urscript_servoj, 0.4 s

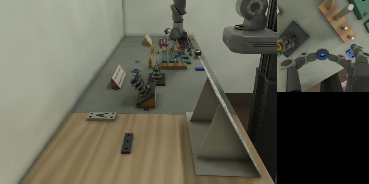R joints -2 43 -47 125 45 43 34, 391 -273 121, 0 0 -100, -66 -75 0, 31, tips 0 -29 159, 30 96 176, 0 25 160, -30 95 176. Torso joints 867. Base. Camera 411 1360 552, 13 -91 -38, -99 -13 -3
servoj([-0.0289, 0.7480, -0.8251, 2.1815, 0.7819, 0.7500, 0.5911])
rq_move(203)
set_thumb([0.000, -0.029, 0.159])
set_index([0.030, 0.096, 0.176])
set_middle([0.000, 0.025, 0.160])
set_ring([-0.030, 0.095, 0.176])
set_torso([0.867])
set_base([0.000, 0.000, 0.0000])

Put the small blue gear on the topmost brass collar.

servoj([-0.2876, 0.7395, -0.9048, 2.1319, 0.6975, 0.8510, 0.8276])
rq_move(227)
set_thumb([0.000, -0.022, 0.155])
set_index([0.030, 0.095, 0.176])
set_middle([0.000, 0.013, 0.155])
set_ring([-0.030, 0.096, 0.176])
set_base([0.000, 0.000, -0.0001])
